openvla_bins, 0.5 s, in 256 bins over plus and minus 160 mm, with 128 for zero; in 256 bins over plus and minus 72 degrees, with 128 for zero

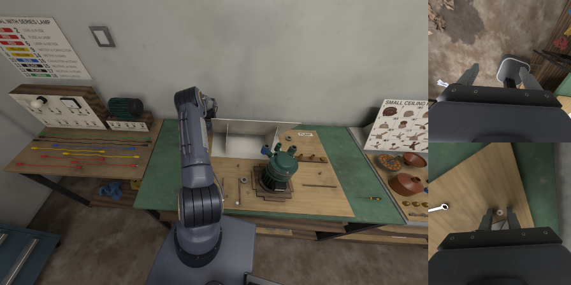R -30 -72 1035, 0 62 79, 40 -72 57, 31. L -545 569 146, 1 61 79, -3 -79 61, 92. Base. Head -76 52. Camera 792, 0 -62 -78

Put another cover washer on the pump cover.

128 129 129 128 128 128 61 128 128 128 128 128 128 214 128 128 128 128 128
